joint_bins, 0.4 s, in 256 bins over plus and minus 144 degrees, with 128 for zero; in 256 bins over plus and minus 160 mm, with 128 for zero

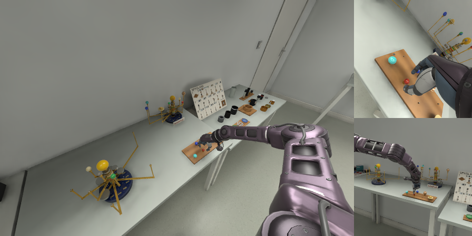R joints 78 69 -114 84 120 -22 -44, 484 -352 49, 0 0 -100, 83 55 0, 21, tips 13 16 105, 12 63 105, 5 36 62, -8 34 55, -18 33 50. Torso joints 707. Base. Camera 130 -36 639, 72 -29 -63, -38 -93 0

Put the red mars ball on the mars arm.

125 127 130 126 130 129 125 38 128 132 128 129 122 128 128 128 128 128 128 128 128 128 128 128 128 128 128
